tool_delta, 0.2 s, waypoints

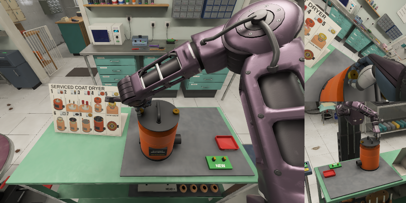R -49 370 356, 1 100 -1, 18 0 98, 19, tips 12 23 104, 21 56 105, 5 55 105, -8 34 49, -18 34 44. Base. Camera 652, 0 66 75, 100 0 0

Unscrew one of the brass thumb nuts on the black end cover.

R500500500500501439485t503523491i498488496m500488495r500501499l500500500 B500500500
